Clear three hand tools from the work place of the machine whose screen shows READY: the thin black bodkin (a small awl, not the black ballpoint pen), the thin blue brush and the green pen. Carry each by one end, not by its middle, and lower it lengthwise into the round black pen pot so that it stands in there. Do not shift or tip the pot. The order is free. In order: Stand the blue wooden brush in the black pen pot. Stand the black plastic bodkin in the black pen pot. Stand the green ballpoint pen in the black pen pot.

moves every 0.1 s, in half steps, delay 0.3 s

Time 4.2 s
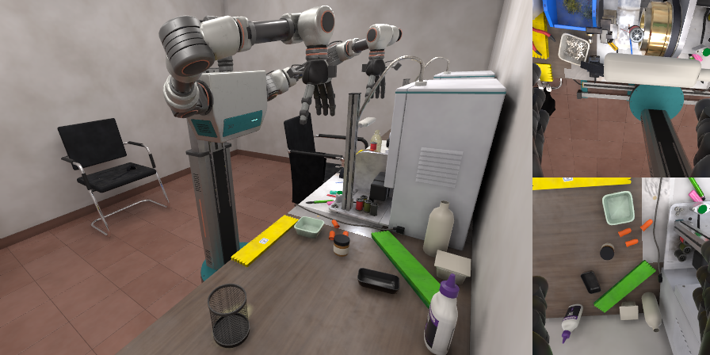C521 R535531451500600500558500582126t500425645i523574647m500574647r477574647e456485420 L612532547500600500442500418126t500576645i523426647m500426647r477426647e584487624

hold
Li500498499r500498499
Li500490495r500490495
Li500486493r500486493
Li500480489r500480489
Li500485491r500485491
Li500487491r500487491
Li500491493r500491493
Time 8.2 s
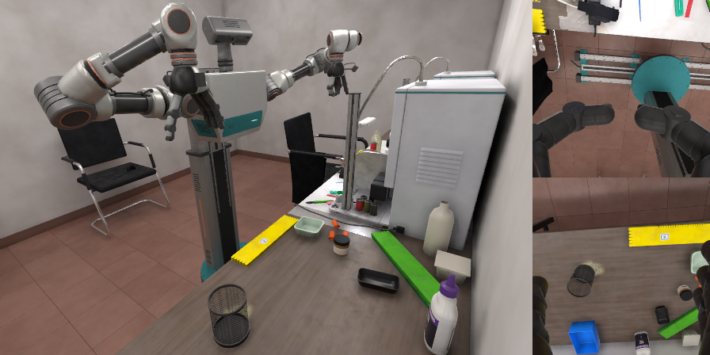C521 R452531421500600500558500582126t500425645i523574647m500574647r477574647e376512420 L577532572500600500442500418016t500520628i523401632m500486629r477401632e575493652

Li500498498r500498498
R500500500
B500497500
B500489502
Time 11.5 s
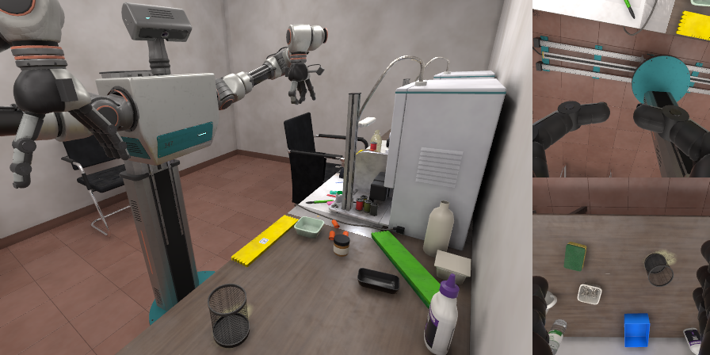C521 R418532357500600500551500586126t500425645i523574647m500574647r477574647e342512349 L530532518500600500450500414018t500519629i523397629m500483631r477397629e521493598

E582487
E563490
hold
hold
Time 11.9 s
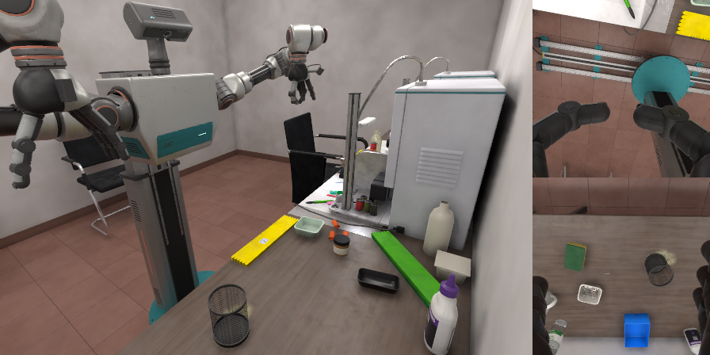C521 R418532357500600500551500586126t500425645i523574647m500574647r477574647e342512349 L530532518500600500450500414018t500519629i523397629m500483631r477397629e521493598

hold
hold
hold
hold
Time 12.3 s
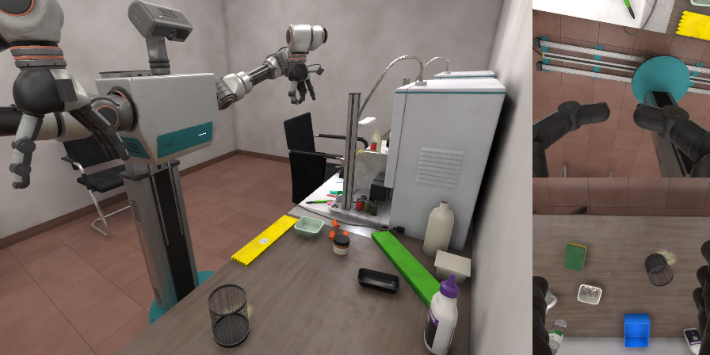C521 R418532357500600500551500586126t500425645i523574647m500574647r477574647e342512349 L530532518500600500450500414018t500519629i523397629m500483631r477397629e521493598

L500502500500498500500
L504506505500492500500
L510514509500484500500
L514526514500472500500
L521534520500460500500
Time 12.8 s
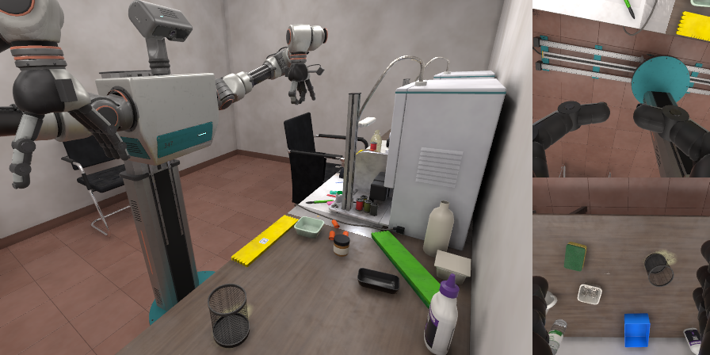C521 R418532357500600500551500586126t500425645i523574647m500574647r477574647e342512349 L530532518500600500451500413018t500519629i523397629m500483631r477397629e521493598

L526544526500448500500
L531554531500436500500
L535560534500430500500
L536562535500426500500e484526526
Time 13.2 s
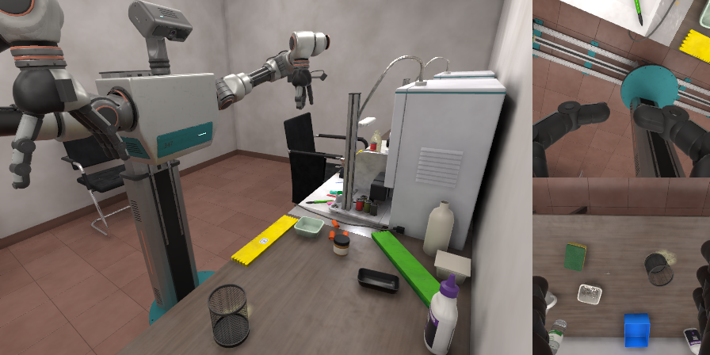C521 R418532357500600500551500586126t500425645i523574647m500574647r477574647e342512349 L534539522500600500479500402018t500519629i523397629m500483631r477397629e520498602

L536564535502424499500
L536564535501424497500
L536564535499426498500
L538564536498426501500
